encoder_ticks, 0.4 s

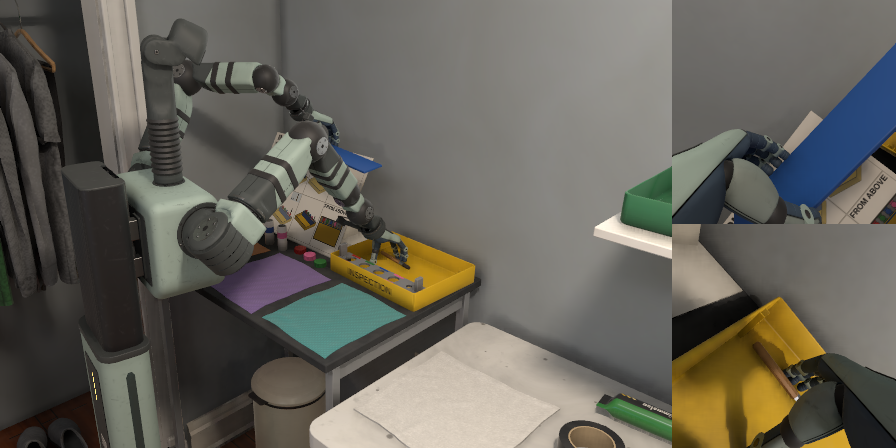R joints 128 -12 13 91 13 1 10, 607 -75 16, 3 -1 -100, 100 3 2, 81, tips 13 -9 104, 18 87 105, 3 88 105, -10 88 102. L joints 151 20 60 95 68 -11 -13, 543 124 303, 14 1 -99, -98 -10 -14, 57, tips 12 -5 105, 18 -74 106, 3 -75 105, -10 -74 101. Torso joints 662. Base. Camera -382 -1270 757, 53 76 -38, 82 -57 0
3505,1913,2200,3081,2193,2065,2164,81,13,-9,104,18,87,105,3,88,105,-10,88,102,3762,2281,2726,3133,2820,1923,1905,57,12,-5,105,18,-74,106,3,-75,105,-10,-74,101,662,0,0,2048

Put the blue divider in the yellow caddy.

3513,1916,2201,3098,2189,2074,2160,47,13,23,107,17,70,108,3,78,106,-10,82,102,3762,2281,2726,3133,2820,1923,1905,42,13,-26,103,17,-61,105,4,-69,104,-10,-70,101,663,0,0,2048
